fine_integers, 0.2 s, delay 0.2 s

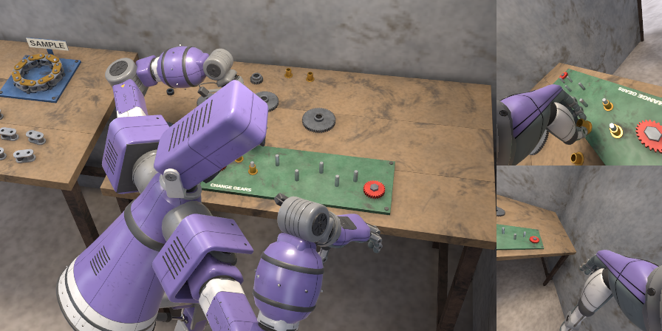R 320 -364 307, 0 0 -100, 100 0 0, 96, tips 15 -12 123, 21 106 124, 4 106 125, -13 107 122. L 410 232 92, 0 0 -100, -48 88 0, 10, tips 15 -34 124, 24 -60 125, 7 -58 125, -10 -43 55. Base. Camera -134 -956 1390, 27 61 -74, 88 -47 -6
32007,-36415,30667,22208,22209,-14,9600,1493,-1203,12307,2112,10564,12424,394,10632,12533,-1255,10668,12163,40959,23181,9193,7841,-30379,-39,993,1540,-3432,12372,2437,-6006,12497,685,-5845,12518,-994,-4347,5543,0,0,0

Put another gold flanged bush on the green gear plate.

32007,-36425,30664,22210,22222,0,9600,1492,-1200,12307,2113,10562,12425,393,10631,12533,-1256,10666,12164,44167,15380,8782,7861,-30408,15,0,1651,-5210,11762,2237,-5072,12143,614,-4981,12104,-993,-4298,5565,-2,-5,0
